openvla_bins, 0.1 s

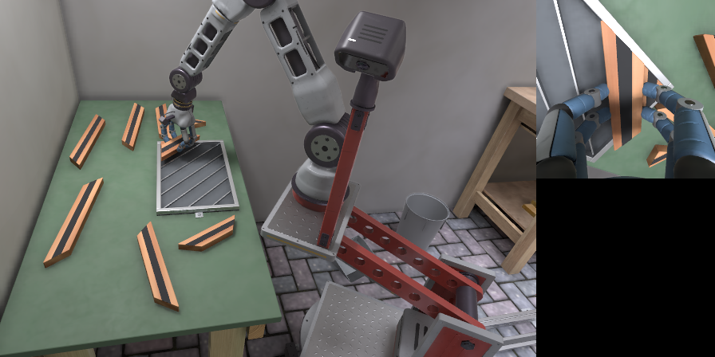R -313 -126 1314, -26 71 65, -80 -53 26, 39, tips 18 -27 146, 18 28 146, -18 28 146, -18 -27 146. Base. Camera 767, 11 -80 -59

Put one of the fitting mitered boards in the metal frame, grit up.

128 128 128 128 128 128 49 128 128 128 128 128 128 128 128 128 128 128 128 128 128 128
